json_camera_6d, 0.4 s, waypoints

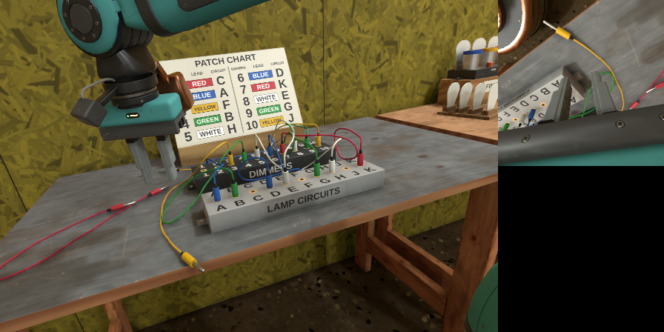R -144 12 438, 11 87 49, -99 8 8, 28. Camera 312, -11 -92 -36
{"arm": {"position": [-0.144, 0.012, 0.438], "rotation": [-0.027, 0.494, -0.869, -0.993, 0.084, 0.078], "gripper": 0.028}}

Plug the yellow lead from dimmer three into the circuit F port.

{"arm": {"position": [-0.137, 0.016, 0.432], "rotation": [0.627, 0.430, -0.649, -0.778, 0.302, -0.552], "gripper": 0.028}}
